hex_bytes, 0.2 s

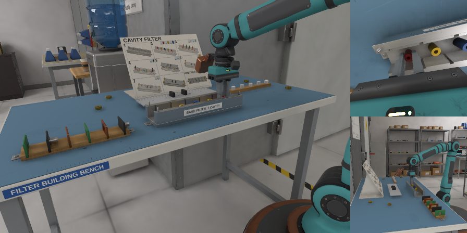R 174 253 857, 0 100 0, -88 0 -48, 18. Camera 295, -1 36 93, 100 4 0

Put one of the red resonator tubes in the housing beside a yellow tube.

7FC800832800800800FEE
